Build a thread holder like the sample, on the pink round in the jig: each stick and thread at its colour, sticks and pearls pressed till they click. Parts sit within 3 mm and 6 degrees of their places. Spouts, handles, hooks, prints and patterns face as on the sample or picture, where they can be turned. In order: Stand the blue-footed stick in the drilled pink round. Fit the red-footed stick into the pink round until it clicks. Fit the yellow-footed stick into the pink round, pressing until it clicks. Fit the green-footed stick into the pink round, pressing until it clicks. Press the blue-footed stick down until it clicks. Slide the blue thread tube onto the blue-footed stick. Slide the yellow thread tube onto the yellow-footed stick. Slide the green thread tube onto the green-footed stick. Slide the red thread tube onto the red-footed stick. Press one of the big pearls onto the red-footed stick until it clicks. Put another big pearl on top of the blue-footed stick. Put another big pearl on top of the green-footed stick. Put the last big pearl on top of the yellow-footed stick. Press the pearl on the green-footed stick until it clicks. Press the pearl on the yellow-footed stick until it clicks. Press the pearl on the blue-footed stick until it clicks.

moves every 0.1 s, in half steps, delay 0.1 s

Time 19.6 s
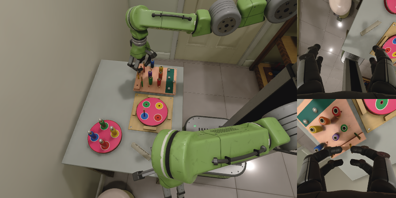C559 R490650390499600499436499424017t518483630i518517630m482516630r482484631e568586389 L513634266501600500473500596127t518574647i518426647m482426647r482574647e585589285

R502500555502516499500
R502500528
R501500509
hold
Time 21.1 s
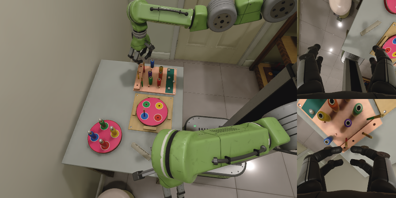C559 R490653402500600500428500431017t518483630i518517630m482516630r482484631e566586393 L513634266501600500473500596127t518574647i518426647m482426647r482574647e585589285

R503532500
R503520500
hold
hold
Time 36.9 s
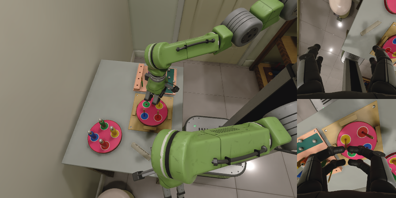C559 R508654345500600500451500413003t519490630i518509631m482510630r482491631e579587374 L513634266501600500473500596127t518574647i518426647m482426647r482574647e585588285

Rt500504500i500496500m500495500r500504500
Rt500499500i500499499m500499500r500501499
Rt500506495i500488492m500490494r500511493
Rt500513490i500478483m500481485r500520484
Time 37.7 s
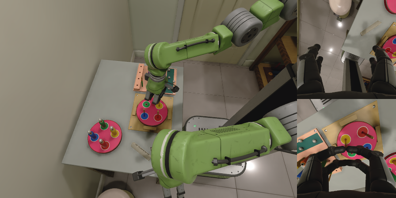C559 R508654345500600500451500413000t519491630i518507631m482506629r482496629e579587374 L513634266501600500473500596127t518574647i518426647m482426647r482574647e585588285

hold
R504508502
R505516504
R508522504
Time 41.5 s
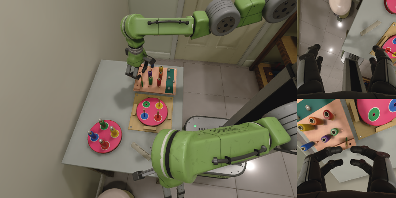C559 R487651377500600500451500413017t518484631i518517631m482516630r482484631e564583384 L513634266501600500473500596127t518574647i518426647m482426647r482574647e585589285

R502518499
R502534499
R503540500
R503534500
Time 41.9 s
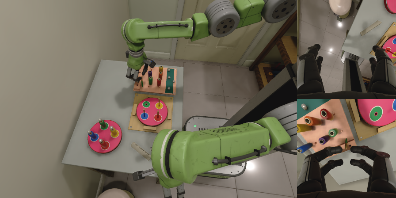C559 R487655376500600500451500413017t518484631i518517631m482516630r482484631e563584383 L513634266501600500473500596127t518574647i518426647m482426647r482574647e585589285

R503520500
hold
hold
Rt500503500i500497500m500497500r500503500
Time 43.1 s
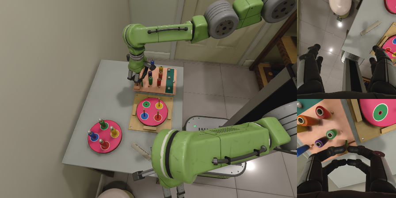C559 R487659376500600500451500413003t518490631i518509631m482507631r482493631e563586383 L513634266501600500473500596127t518574647i518426647m482426647r482574647e585589285

R502464496t500517487i500476481m500478481r500523480
R507454478t500518487i500474480m500476480r500524479
R512456455i500473479m500476481r500524480
R516466430t501518487
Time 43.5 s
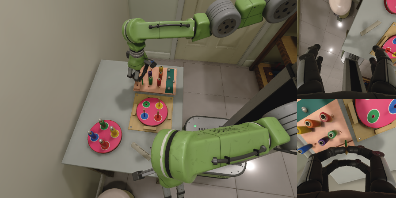C559 R488652373499600500451500413001t518492630i518508630m482505628r482495629e564584383 L512634266501600500473500596127t518574647i518426647m482426647r482574647e585589285

R520480414t501518486
R520488410i500473478
R518494418
R514496436
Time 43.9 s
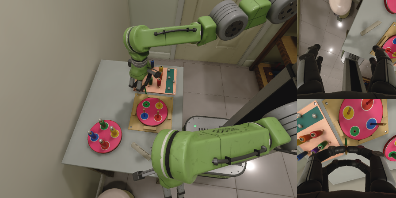C559 R491648353500600501451500413000t519492630i518508630m482505628r482495629e566581375 L513634266501600500473500596127t518574647i518426647m482426647r482574647e585589285

R511496457
R508498480
R504498495
hold
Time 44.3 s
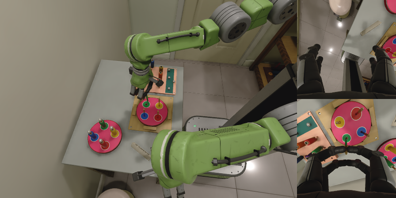C559 R493648347500600501451500413000t519492630i518508630m482505628r482495629e566581372 L513634266501600500473500596127t518574647i518426647m482426647r482574647e585589285

R501498502500498500500
hold
hold
R504506502502500506500
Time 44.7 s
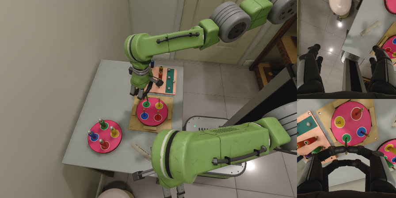C559 R493648347500600501452500412000t519492630i518508630m482505628r482495629e566581372 L513634266501600500473500596127t518574647i518426647m482426647r482574647e585589285

R504512502505500514500
R506516501504500517500
R503516500506500515500
R503516500504500509500
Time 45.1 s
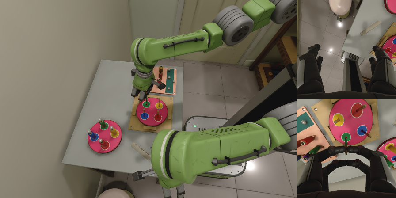C559 R493650347491600503452499412000t519492630i518508630m482505628r482495629e570584372 L513634266501600500473500596127t518574647i518426647m482426647r482574647e585589285

R501514502
R501508502
hold
hold
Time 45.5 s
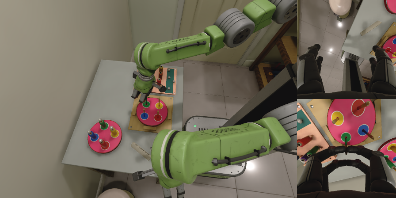C559 R492653347488599505452499412000t519492630i518508630m482505628r482495629e572586372 L512634266501600500473500596127t518574647i518426647m482426647r482574647e585589285

hold
Rt499518486i501473477
hold
R501504502i501473477
R501510502i501473477
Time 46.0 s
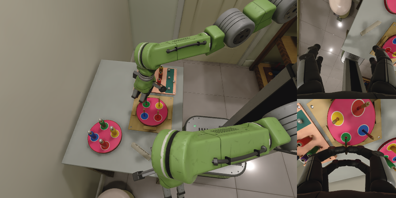C559 R493653347488599505452499412001t518492630i518508630m482505628r482495629e572586372 L513634266501600500473500596127t518574647i518426647m482426647r482574647e585589285

R501514502i501473477
R501512502i501473477
R501510502i501473477
R503508500i501473477
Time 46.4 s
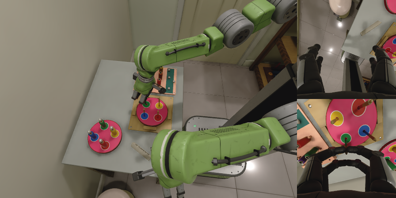C559 R492656347489599505452499412001t518492630i518508630m482505628r482495629e572587372 L512634266501600500473500596127t518574647i518426647m482426647r482574647e585589285

R504514502i501473477
R504518502i501473477
R505520504t500518487i501473478
Ri501472478
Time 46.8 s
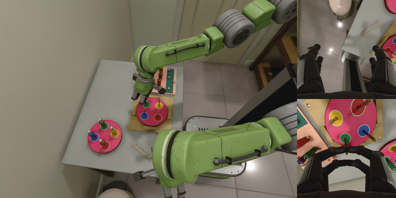C559 R492656347488599504452498412001t518492630i518509630m482505628r482495629e571587372 L513633266501600500473500596127t518574647i518426647m482426647r482574647e585589285

Ri501472478
hold
hold
R506512505
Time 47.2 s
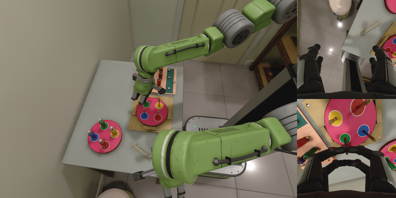C559 R492656347488599504452498412001t518492629i518509630m482505628r482495629e571587372 L513634266501600500473500596127t518574647i518426647m482426647r482574647e585589285

R506504505
R505498504
R504492502
R504490502497500500500t501518485
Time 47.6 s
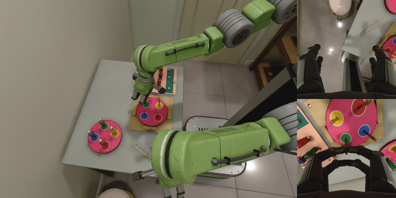C559 R492656347489599505452499412001t518492630i518508630m482505628r482495629e571587372 L512634266501600500473500596127t518574647i518426647m482426647r482574647e585589285

R504490502495500496500
R502494503494500495500
R501494502495500493500
R501496502497500495500
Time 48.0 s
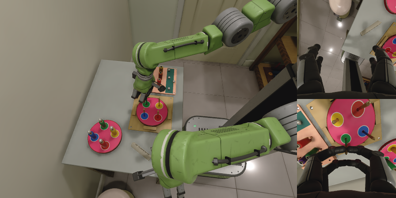C559 R493654347492600501452497413000t519492630i518508630m482505628r482495629e571586373 L513634266501600500473500596127t518574647i518426647m482426647r482574647e585589285

hold
R501500502
hold
hold
R503498500502500503500
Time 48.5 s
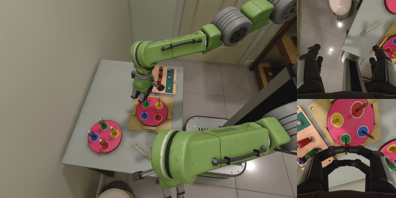C559 R492654347493600500452497413000t519492630i518508630m482505628r482495629e570585373 L513634266501600500473500596127t518574647i518426647m482426647r482574647e585589285

R503500500506500508500
R503500500507500510500
R503500500507500510500
hold
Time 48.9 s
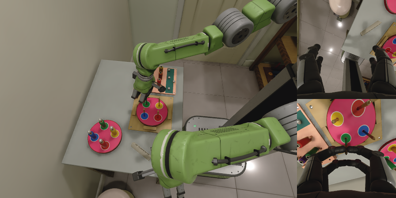C559 R492654347488599504452498412000t519492630i518508630m482505628r482495629e572587372 L513634266501600500473500596127t518574647i518426647m482426647r482574647e585589285

hold
R501498502
hold
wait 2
R502500503i501473478
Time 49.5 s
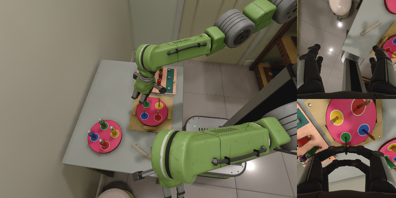C559 R492654347487599505452498412000t519492630i518508630m482505628r482495629e573587372 L512634266501600500473500596127t518574647i518426647m482426647r482574647e585589285

Ri501473478
Ri501473478
Ri501473478
Ri502473478
Rt499518485i502473478
R503502500i502473478
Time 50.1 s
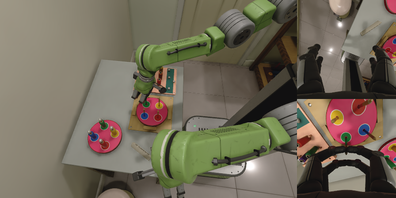C559 R492654348487599505452498412000t519492630i518508630m482505628r482495629e573587372 L513634266501600500473500596127t518574647i518426647m482426647r482574647e585589285

R503506500i502473478
R503510500i502473478
R503512500i502473478
R504514502i502473478
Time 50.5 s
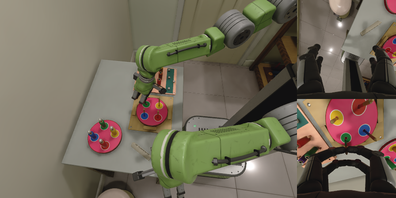C559 R492656347487599505452498412001t517492630i518508630m482505628r482495629e573587372 L513634266501600500473500596127t518574647i518426647m482426647r482574647e585589285

R505520504502500499500i502473478
R505522504t501518486i502473478
Ri502472479
hold
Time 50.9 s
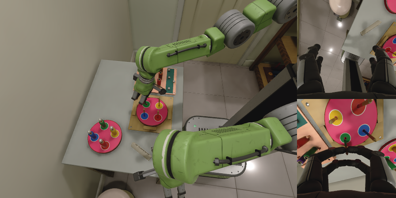C559 R492656347487599505452498412001t518492629i518509630m482505628r482495629e572587372 L513634266501600500473500596127t518574647i518426647m482426647r482574647e585589285

hold
hold
R505494504i500472477
R507484503
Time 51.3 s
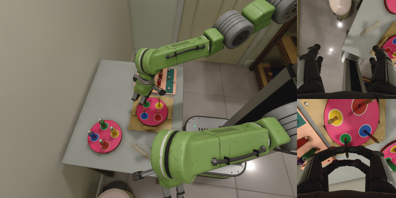C559 R492658347487599506452499412000t518492630i518509631m482505628r482495629e572588372 L512634266501600500473500596127t518574647i518426647m482426647r482574647e585589285

R503474500
R503476500
R501484502
hold
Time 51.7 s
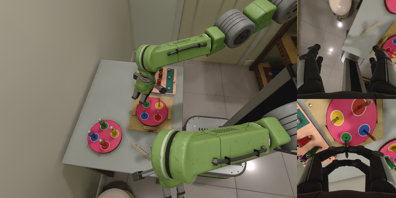C559 R492654347487599506452499412000t518492630i518508631m482505628r482495629e573587372 L513634266501600500473500596127t518574647i518426647m482426647r482574647e585589285

hold
hold
R501480509
R499462523
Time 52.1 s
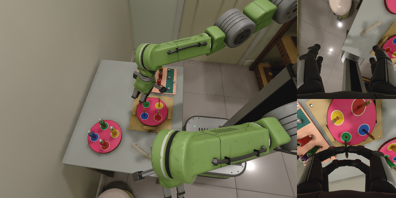C559 R492652348487599506452499412000t518492630i518508631m482505628r482495629e573586372 L512634266501600500473500596127t518574647i518426647m482426647r482574647e585589285

R492466557498498501500
R488484587497496500500
R483496603497496500500
R481502604497496500500
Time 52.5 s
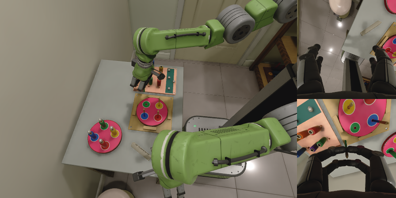C559 R490647361487599504453498412000t518492630i518508631m482505628r482495629e573586377 L513634266501600500473500596127t518574647i518426647m482426647r482574647e585589285

R483508603499496498500
R484508602499496498500
R484508602498496501500
R484510602498496501500
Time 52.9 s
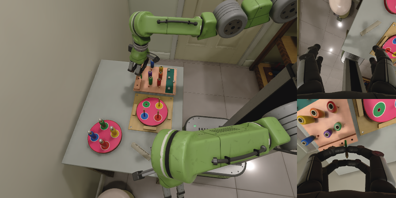C559 R486649383488599502456496410000t518492630i518508631m482505628r482495629e571586385 L512634266501600500473500596127t518574647i518426647m482426647r482574647e585589285

R483508600497496500500
R486508594497496500500i501472476
R488506573498496501500
R493504549500496500500
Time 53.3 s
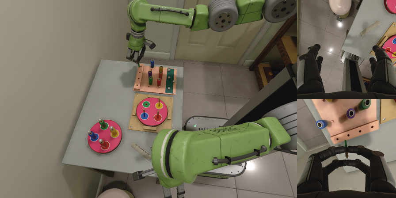C559 R482652405488599498459494409000t518492630i518508631m482505628r482495629e566585395 L512634266501600500473500596127t518574647i518426647m482426647r482574647e585589285

R497500524
R502498506
Ri501472476
Ri501472476
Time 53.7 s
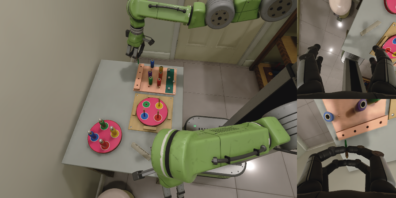C559 R481652408488599499460494408000t518492630i518508631m482505628r482495629e565585396 L513634266501600500473500596127t518574647i518426647m482426647r482574647e585589285

Ri501472476
Ri501472476
Rt500518487i501472476
R502498499i501472476
Ri502472475
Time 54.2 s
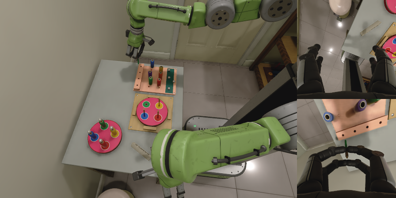C559 R481652408488599499460494408000t518492630i518508631m482505628r482495629e565585396 L513634266501600500473500596127t518574647i518426647m482426647r482574647e585589285

R502498499i502472475
Ri502472475
Ri502472475
R507502503i502472475
R517508503503500500500i502472475
R521514502i502472475
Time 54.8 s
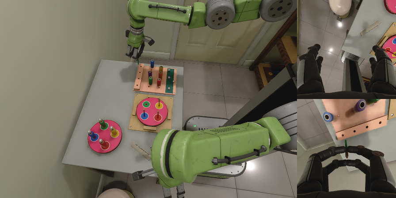C559 R482652408488599499460494408000t518492630i518508631m482505628r482495629e565585396 L513634266501600500473500596127t518574647i518426647m482426647r482574647e585589285

R518518502i502472475
R511518502i502472475
R504516502i502472475
R501514502502500499500i502472475
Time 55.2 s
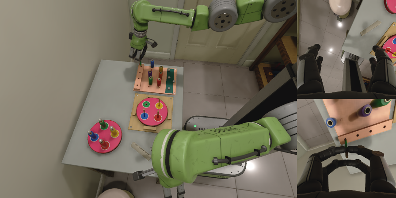C559 R485655408488599500460495408000t518492630i518508631m482505628r482495629e569587395 L513634266501600500473500596127t518574647i518426647m482426647r482574647e585589285

R500512500i502472475
R502510499i502472475
R504508499i502472474
R503508500i502472474
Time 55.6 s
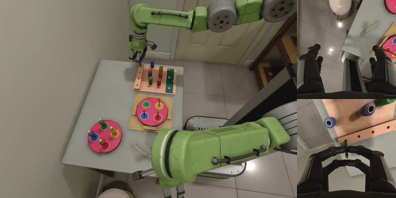C559 R485658408489599501460496408000t518492630i518508631m482505628r482495629e568588395 L512634266501600500473500596127t518574647i518426647m482426647r482574647e585589285

R503510500i502472474
R503508500i502472474
Ri502472474
Ri502472474
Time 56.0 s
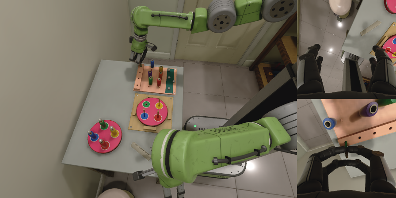C559 R485661408489599501460496408000t518492630i518508631m482505628r482495629e568589395 L513634266501600500473500596127t518574647i518426647m482426647r482574647e585589285

Ri502472474
Ri502472474
Rt500509494i502484489m500486492r500514492
Rt500500501i500499500m500499500r500501500
Rt500499500i500501500m500501500r500499500
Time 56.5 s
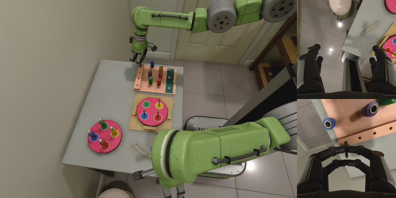C559 R485661408489599501460496408000t518492630i518508631m482505629r482495629e568589395 L513634266501600500473500596127t518574647i518426647m482426647r482574647e585589285

Rt500498500i500502500
Rt500497499i500503500m500501499r500499499
Rt500497499i500503499m500502499r500498499
R498496501498500494500t500493500i500507500m500508500r500492500
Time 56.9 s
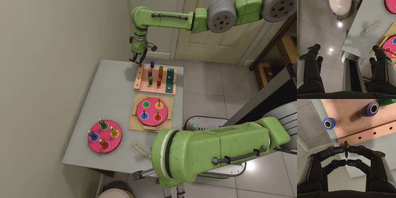C559 R485661408489599501460496408006t518489630i518511631m482508629r482492629e568589395 L513634266501600500473500596127t518574647i518426647m482426647r482574647e585589285

R496490501499500481500i500506500m500508501r500492501
R494488502499500478500i500504500m500507502
R497492500t500499500r500496501
hold
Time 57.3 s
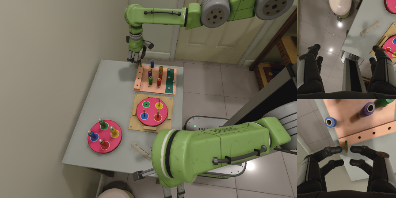C559 R484659408500600500460500408017t518483631i518516631m482515630r482485630e560584396 L512634266501600500473500596127t518574647i518426647m482426647r482574647e585589285

hold
hold
hold
hold
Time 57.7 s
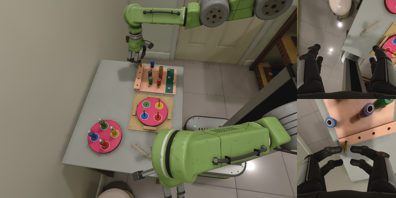C559 R484659408500600500460500408017t518483631i518516631m482516630r482484630e560583396 L513633266501600500473500596127t518574647i518426647m482426647r482574647e585589285

hold
hold
R504498502
R505498504
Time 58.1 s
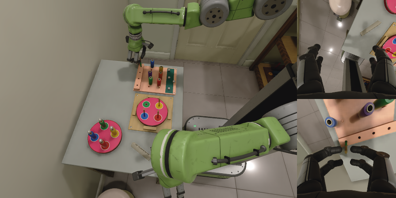C559 R484659408500600500460500408017t518483631i518516631m482516630r482484630e560583396 L512634266501600500473500596127t518574647i518426647m482426647r482574647e585589285

hold
hold
hold
hold
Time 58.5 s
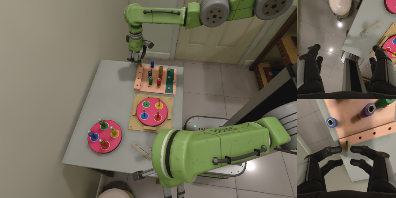C559 R484659409500600500460500408017t518483631i518516631m482516630r482484630e560583397 L513634266501600500473500596127t518574647i518426647m482426647r482574647e585589285

hold
hold
R499498498
R496498498
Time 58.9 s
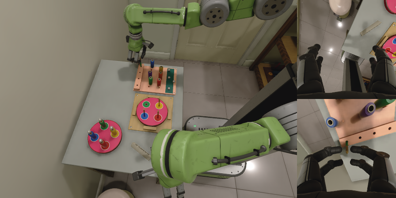C559 R484659409500600500460500408017t518483631i518516631m482516630r482484630e560583397 L513634266501600500473500596127t518574647i518426647m482426647r482574647e585589285

hold
hold
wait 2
Rt500504500i500497500m500497500r500502500
R506498501t500506500i500495500m500495500r500505500
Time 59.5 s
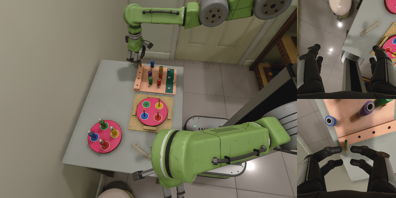C559 R483659408500600500460500408017t518483631i518516631m482516630r482484630e559583397 L513634266501600500473500596127t518574647i518426647m482426647r482574647e585589285

Ri500495500
Rt500504500i500495500m500495500r500505500e496506501
Rt500503500i500495500m500495500r500505500
Rt500503500i500495500m500495500r500505500
